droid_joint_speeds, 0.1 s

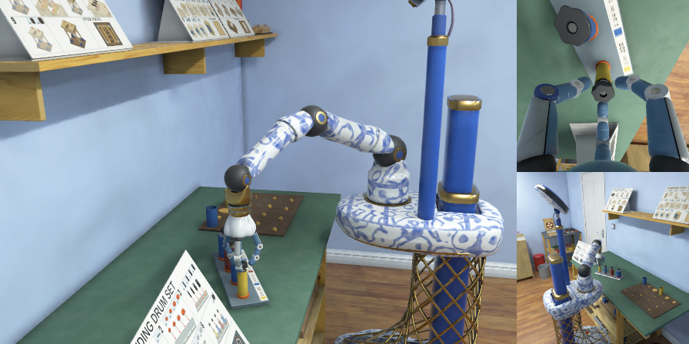R joints -39 60 24 59 -22 64 -96, 447 470 120, 0 0 -100, -92 38 1, 41, tips 0 -28 147, 25 14 147, -25 14 147. Torso joints 533. Base. Camera 43 1728 772, 26 -93 -28, -97 -26 -3

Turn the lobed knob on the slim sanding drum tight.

[0.17, 0.08, 0.36, 0.00, -0.34, 0.08, -1.73, 0.73, 0.000, 0.021, 0.005, -0.026, -0.015, 0.000, 0.028, -0.015, 0.005, 0.000, 0.000, 0.000, 0.00]
